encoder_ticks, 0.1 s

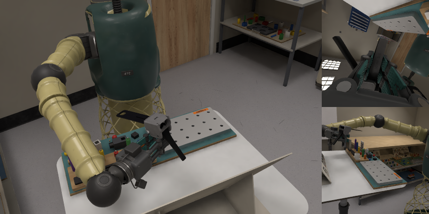R joints 105 9 49 43 32 -109 72, 864 51 188, -68 73 -3, -73 -68 -7, 21. Torso joints 565. Camera 1524 -31 785, -80 11 -59, 18 98 -6
3239,2155,2610,2537,2416,813,2864,21,565

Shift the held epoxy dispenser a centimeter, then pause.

3250,2122,2587,2496,2336,824,2752,9,565
